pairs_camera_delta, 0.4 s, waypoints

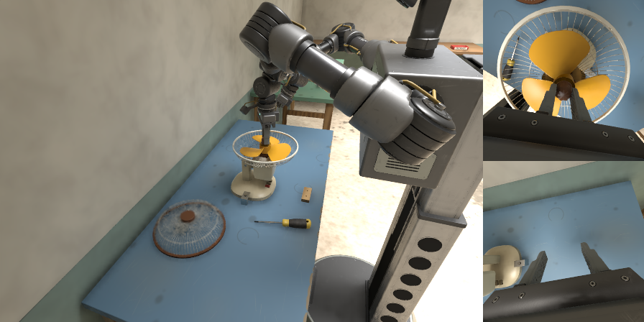R 149 -239 1297, -50 64 59, 28 -53 80, 66. L 93 -85 1015, 3 84 55, -11 -54 83, 27. Base. Camera 728, -3 -84 -55

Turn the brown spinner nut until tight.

R: position x=+0 y=+0 z=+1 rotation rx=-0.1 ry=+0.0 rz=+0.0 | L: position x=-1 y=+0 z=+1 rotation rx=+1.6 ry=+41.1 rz=+26.8 grip=-9 | base forward=+0 left=+0 turn_left=+0.0
